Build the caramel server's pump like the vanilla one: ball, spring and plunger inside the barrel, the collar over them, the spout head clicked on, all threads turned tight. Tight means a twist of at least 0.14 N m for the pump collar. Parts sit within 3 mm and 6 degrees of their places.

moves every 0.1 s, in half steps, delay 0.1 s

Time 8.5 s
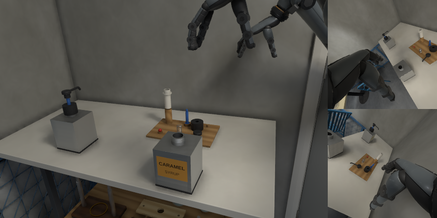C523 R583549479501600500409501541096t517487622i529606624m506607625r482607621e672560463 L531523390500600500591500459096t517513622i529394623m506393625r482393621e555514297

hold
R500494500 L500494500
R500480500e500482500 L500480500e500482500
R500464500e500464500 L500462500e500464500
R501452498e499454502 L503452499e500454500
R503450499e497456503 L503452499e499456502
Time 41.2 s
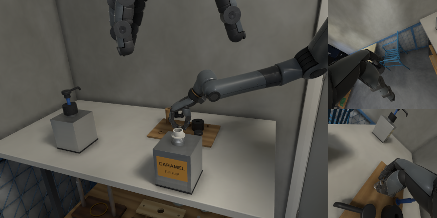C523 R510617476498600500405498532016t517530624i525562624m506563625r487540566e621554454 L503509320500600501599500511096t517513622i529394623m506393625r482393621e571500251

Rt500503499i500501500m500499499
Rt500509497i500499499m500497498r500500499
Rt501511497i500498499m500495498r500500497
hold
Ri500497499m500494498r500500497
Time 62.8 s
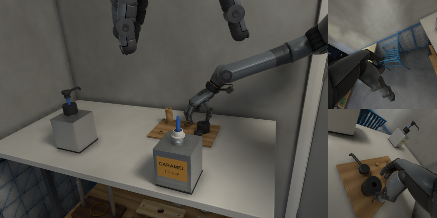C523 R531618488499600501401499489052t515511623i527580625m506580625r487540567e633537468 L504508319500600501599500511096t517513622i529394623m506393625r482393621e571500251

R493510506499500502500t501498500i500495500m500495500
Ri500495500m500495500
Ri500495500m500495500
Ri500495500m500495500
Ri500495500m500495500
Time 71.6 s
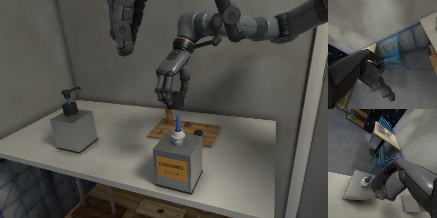C523 R505565420500600499428500430047t517515623i526577624m506579625r487542557e602527473 L503509320500600501599500511096t517513622i529394623m506393625r482393621e571500251

R509516460503500503500
R508522464
R505528474501500503500
R502534486
R502540496
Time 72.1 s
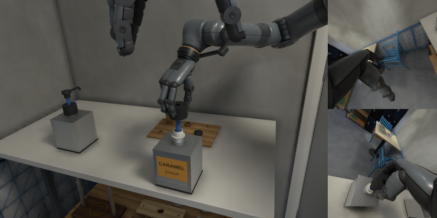C523 R506570411498600501428499430047t517515623i526577624m506579625r487542557e601531471 L503509319500600501599500511096t517513622i529394623m506393625r482393621e571500251

R500538500
R500534500
R500518500
hold
hold
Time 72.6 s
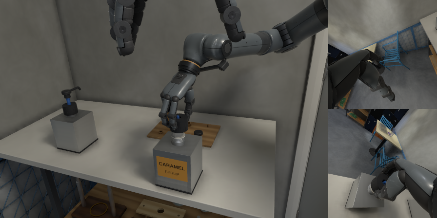C523 R506579410497600501428499430047t517515623i526577624m506579625r487542557e602534469 L503509320500600501599500511096t517513622i529394623m506393625r482393621e571500251

hold
R500500500
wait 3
R502500501
R502504501
R502506501
R500506500
R497504501
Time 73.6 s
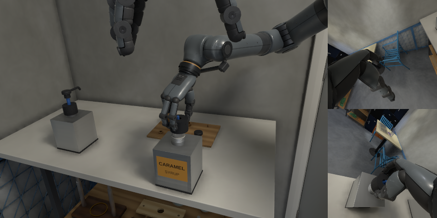C523 R506580410497600501428499430047t517515623i526577624m506579625r487542557e602534469 L503509320500600501599500511096t517513622i529394623m506393625r482393621e571500251

R496504500
R498506499
hold
R503502499
hold
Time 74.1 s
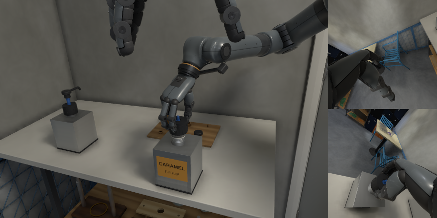C523 R506581410497600501428499430047t517515623i526577624m506579625r487542557e602535469 L503509320500600501599500511096t517513622i529394623m506393625r482393621e571500251

Rt500513498m500492498r500501499
hold
hold
R500502500
R502504501
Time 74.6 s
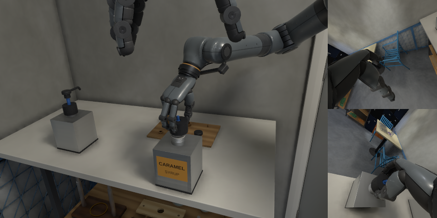C523 R506581410497600501428499430047t516515623i526577624m506578624r486543556e602535469 L503509320500600501599500511096t517513622i529394623m506393625r482393621e571500251

R502506501
R503506499
R503508499
R502508501
R502508501
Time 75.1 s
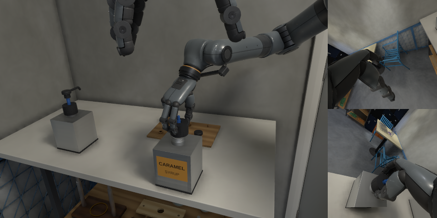C523 R506583410497600501428499430047t516515623i526577624m506578624r486543556e603535469 L503509319500600501599500511096t517513622i529394623m506393625r482393621e571500251

R500508500
R498508499
R496506500
R498506499
R500504500
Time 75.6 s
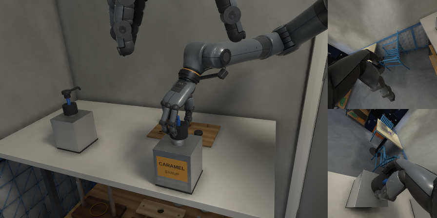C523 R506585410497600501428499430047t516514623i526577624m506578624r486543556e603536468 L503509320500600501599500511096t517513622i529394623m506393625r482393621e571500251

R502506501
R502510501t502514499i500495500
R500500500
hold
hold
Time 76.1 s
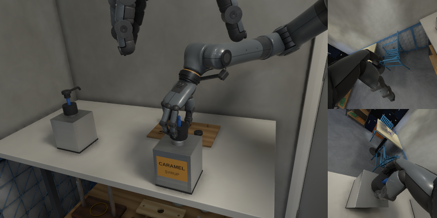C523 R506585410497600501428498430047t516514623i526577625m506578624r486543556e603536468 L503509319500600501599500511096t517513622i529394623m506393625r482393621e571500251

R500500500
hold
hold
R500500500500508500500
R500500500500520500500
R500500500500542500500
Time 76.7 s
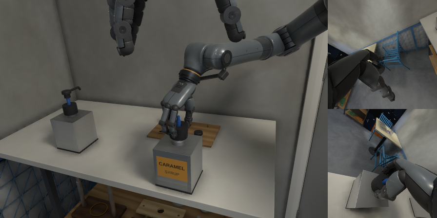C523 R506585410497600501425499434047t517514624i526577625m506578624r486543556e603536468 L503509320500600501599500511096t517513622i529394623m506393625r482393621e571500251

R500500500500564500500
R501500498499578502500
R501502498497586501500
R500500500497590501500
R500500500500590500500
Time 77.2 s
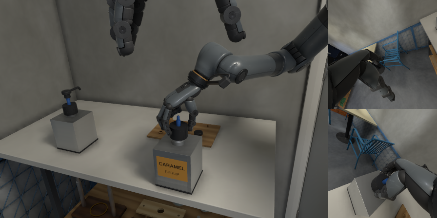C523 R506585410498600501400498492047t516515624i526578625m506579624r486543556e608549458 L503509319500600501599500511096t517513622i529394623m506393625r482393621e571500251

R500502500500590500500
R498502499500590500500
R501502498498590499500
R501502498498586499500e452522421
R501502498501576498500
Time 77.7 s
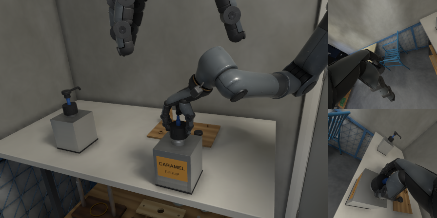C523 R505585411498600501426498568047t517516624i526578625m506579624r486543556e601562437 L503509319500600501599500511096t517513622i529394623m506393625r482393621e571500251

R503502499501560498500
R503502499499534497500
R503502499499512497500
hold
hold
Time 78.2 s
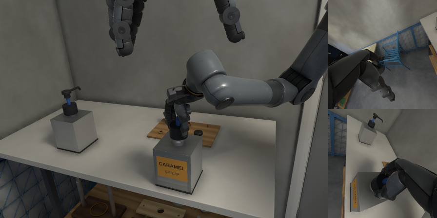C523 R505585411499600502455498590047t517515624i526578625m506579624r486543556e594563425 L503509320500600501599500511096t517513622i529394623m506393625r482393621e571500251

hold
R503504497498500499500t501509499i500494499m500494499
Rt500503500i500498500m500498500
R503502499498494499500t500499500i500501500m500501500
R503502499499484497500t500499500i500501500m500501500
R501502498501460498500t500498500i500502500m500501500
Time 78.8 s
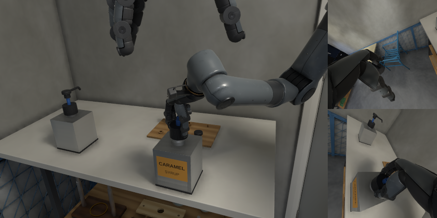C523 R505585411499600501455499589049t517515624i526579625m506580625r486543556e594563426 L503509320500600501599500511096t517513622i529394623m506393625r482393621e571500251

R500502500500434500500t500497500i500502500m500502500e536488565
R501502503500414500500t500497500i500502500m500503500
R501500503503404499500m500502500
R502498501503398499500i500501500m500500499r500499502
R500498500500396500500t500499500m500499500e530448593
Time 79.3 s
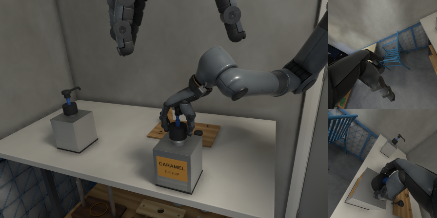C523 R505586411500600501416499554055t517512624i527582625m506583625r486543556e603560442 L503509319500600501599500511096t517513622i529394623m506393625r482393621e571500251

R500500500500398500500m500498500
R500500500500398500500
R499498502500396500500m500499500
R499496502500396500500
R499498502500398500500r500500501e449430536
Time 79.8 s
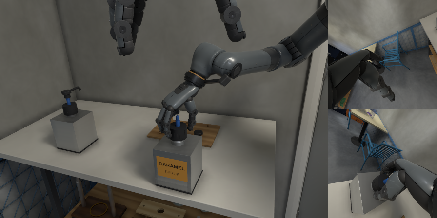C523 R506586411499600502411500455056t517511624i527583625m506583624r487542558e605543464 L503509320500600501599500511096t517513622i529394623m506393625r482393621e571501251

R499498502501398498500r500499503
R498498499501398498500r500499505e430474490
R498496499501396498500r500499505
R501498498501396498500r500499505
R500496500501398498500
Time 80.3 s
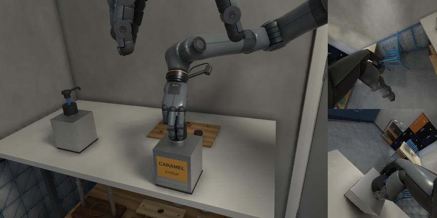C523 R506586411498600502484501401056t517510624i527583625m506582624r487541563e589531466 L503509320500600501599500511096t517513622i529394623m506393625r482393621e571500251

R499496497501414498500t500501500
R499496497501436498500
R501498498501464498500
hold
Rt499502499
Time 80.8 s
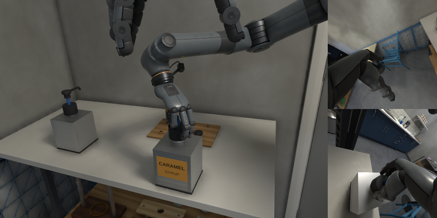C523 R506586411498600501548501412057t518509624i527583625m506582624r487540566e574530457 L503509319500600501599500511096t517513622i529394623m506393625r482393621e571500251

Rt498503499
Rt499501500i500498500m500497500r500500501
Rt499500500i500495500m500495500
R499498497500502500500m500495500
Ri500495500m500495500
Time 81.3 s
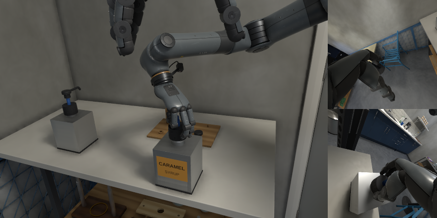C523 R506586411498600501549501413056t517509623i527582625m506581624r487540566e574530457 L503509320500600501599500511096t517513622i529394623m506393625r482393621e571500251

R500500500500504500500t500501500i500495500m500495500
R500500500500508500500i500495500m500495500
R500500500500514500500i499494500m500495500
R500500500499538502500i499494500m500501500
R499500502499564502500t500504500i500499499m500499499
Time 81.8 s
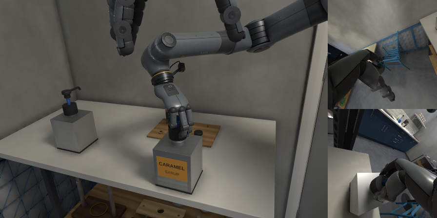C523 R506586411498600501543501410050t517508623i526573625m506574625r487540567e575530458 L503509319500600501599500511096t517513622i529394623m506393625r482393621e571500251

R501500503497582501500t500510500i500498499m500497499r500500499
R501500503497592501500t501515500i500495499m500493499r500500497
R501500503497596501500t502515499i499493499m500492498
R501500503497598501500t502513499i499492499m500491498r500500497
R503500503497596501500m500490497r500500497
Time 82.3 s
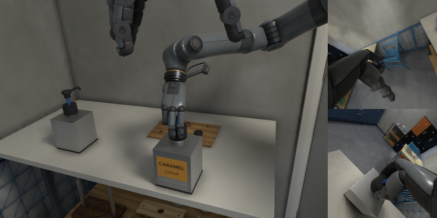C523 R505586411499600501471501404047t516512624i526574625m506576625r487540564e592531467 L503509319500600501599500511096t517513622i529394623m506393625r482393621e571500251

R504500502499596502500t502511499r500500497e560534499
R504500502499598502500i499491498r500500497
R505498502497598501500
R507498503499598502500m500489497r500501497 L504498502
R506498501499598502500 L504498500
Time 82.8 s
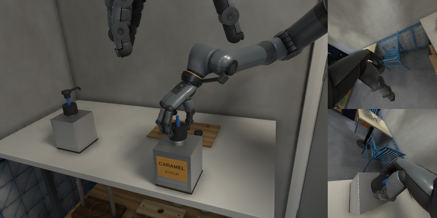C523 R505586411500600501407500462047t516513624i526575625m506577625r487540560e605542465 L503509319500600501599500511096t517513622i529394623m506393625r482393621e571500251

R507498499499598502500
R506498501499598502500r500501499
R506498501500598500500
R507500499500596500500
R508498497500582500500t500510499i499490498r500501499
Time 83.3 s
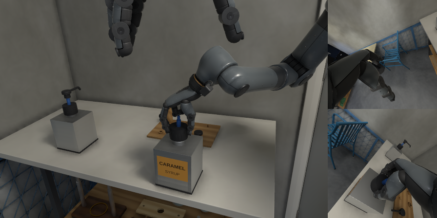C523 R505586411499600500413499549047t518513624i526575625m506576625r487542557e603558444 L503509320500600501599500511096t517513622i529394623m506393625r482393621e571500251

R509498495501562498500
R509498495501534498500
R508498497501512498500
R506498496
hold
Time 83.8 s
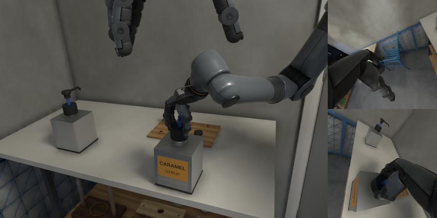C523 R505586412499600500444499583047t518512624i526575625m506576625r486543557e596563431 L503509320500600501599500511096t517513622i529394623m506393625r482393621e571500251

R503498499500500500500 L503498497
hold
hold
hold
R507498494t499509500i499492499m500491498
R508498493501500498500t499504500i500497500m500496500
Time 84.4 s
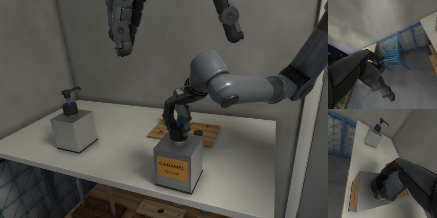C523 R504586412498600500444499583047t518512624i526575625m506576625r486543557e596563431 L503509320500600501599500511096t517513622i529394623m506393625r482393621e571500251

R508498493501494498500t500499500i500501500m500501500
R507498494501484498500
R506498496501460498500t500497499i500500499m500500499
R504498495503436499500t500497500i500498500m500500499
R504498495503416499500t500496500i500500499m500501499e539472579
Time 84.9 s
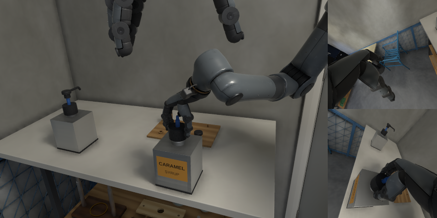C523 R505586411499600500429499571053t518511623i527581625m506580625r486543557e599562435 L503509319500600501599500511096t517513622i529394623m506393625r482393621e571501251

R503498497503404499500t500498500
R502500496503400499500t501500500i500498500
R502500496503400499500t500501500
R501500498501400498500t500501500
R502500501501400498500i500498500
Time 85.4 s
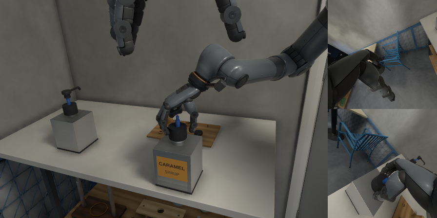C523 R505586411499600501400499492056t518509623i527581625m506582625r486543557e607551455 L503509319500600501599500511096t517513622i529394623m506393625r482393621e571501251

R502500501500402500500
R501500503502402501500m500498500
R499500502503402499500i500501500e446438526
R497500501501402498500m500499500 L500500500
R500500500501400498500
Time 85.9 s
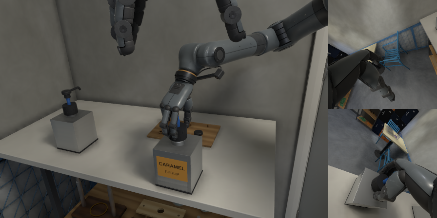C523 R506586411499600502444501417055t518509623i527580625m506581625r486543557e599532469 L503509319500600501599500511096t517513622i529394623m506393625r482393621e571501251

R500500500501400498500i500501500m500501500r500500501
R501500498501400498500t499501500i500503500m500502500r500499505
R501498498501402498500i500502500
R501498498501416498500t499502500r500499505
R499498497501436498500r500499505 L501500498
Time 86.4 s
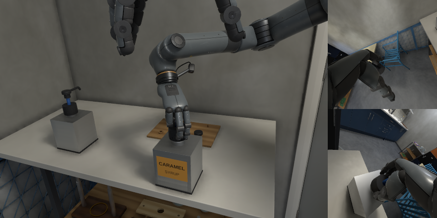C523 R505586411498600500528501404056t517510623i527582625m506582625r487542561e580530462 L503509320500600501599500511096t517513622i529394623m506393625r482393621e571501251

R501498498501464498500r500499504
R501498498501486498500
R501498498502496501500
Rt500502500
R501500498500500500500t500503500
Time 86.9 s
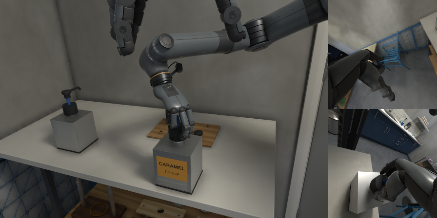C523 R505586411498600501549502413057t517509623i527582625m506582625r487541565e573529457 L503509320500600501599500511096t517513622i529394623m506393625r482393621e571501251

Rt500502500i500497500m500497500r500500501
Rt500501500i500495500m500495500
R500500500500502500500m500495500
R500500500500504500500i500495500m500495500
R500500500500504500500i499495500m500495500
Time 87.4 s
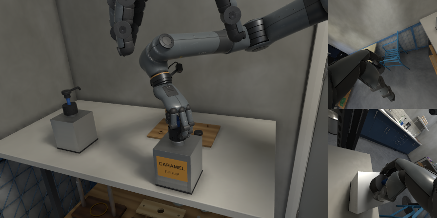C523 R505586411498600501548501412052t517509623i526578625m506578625r487541566e573529457 L503509319500600501599500511096t517513622i529394623m506393625r482393621e571501251

R501500498500506500500i499494500m500495500
R500500500500514500500i500499500m500495500
R500500500500540500500t500506500i500498499m500499499
R501500503499564502500t501512500i500496499m500498499r500500498 L499500502
R501500503497582501500t501516499i499493499m500496498r500500497
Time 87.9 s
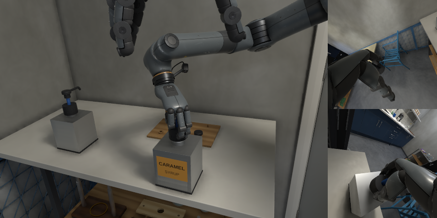C523 R505586411499600501528502404049t517509623i526574625m506574625r487541566e576529459 L503509319500600501599500511096t517513622i529394623m506393625r482393621e571501251

R501500503497592501500m500494498
R503500503497596501500t502515499i499492499m500492498r500500497
R504500502497598503500t502513499i499491498r500500497
R504498502497598501500t503513499
R504498500497596501500r500500497e559532501
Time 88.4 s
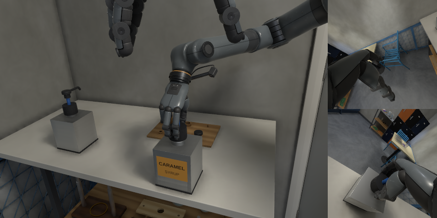C523 R505586411499600501446501416047t515512623i526575625m506576625r487541561e594530469 L503509319500600501599500511096t517513622i529394623m506393625r482393621e571501251

R504498500499596502500
R506498501498598504500
R507498499498598504500t503512499i499489498r500501498
R507498499499598502500
R505498498497598501500
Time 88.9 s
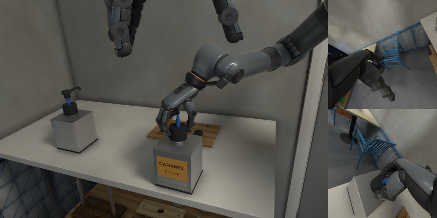C523 R505587411499600501401499488047t517513624i526576625m506576625r487541558e606544463 L503509320500600501599500511096t517513622i529394623m506393625r482393621e571501251

R505498498497598501500t502511499m500490497r500501499
R505498498500598500500
R505498494500596500500 L505498498
R505498494500582500500
R506496492500562500500
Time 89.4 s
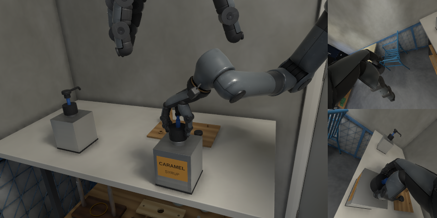C523 R504587412499600500428500569047t518513624i526576625m506576625r486542557e600560441 L503509320500600500599500511096t517513622i529394623m506393625r482393621e571501251

R506496492503534499500
hold
hold
R503498499500500500500
hold
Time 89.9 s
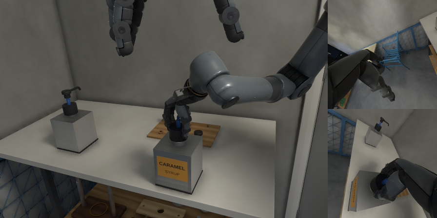C523 R505587412499600500445499583047t518513624i526576625m506576625r486542557e596562433 L503509320500600500599500511096t517513622i529394623m506393625r482393621e571501251

Rt499512499
hold
Rt499510499i499491499m500492498
R505496494t500504500i500496500m500497500 L503498499
R506496492500502500500t501500500i500501500m500501500
R506496492500496500500t500499500
R505496494503486499500t500497500i500500499m500500499
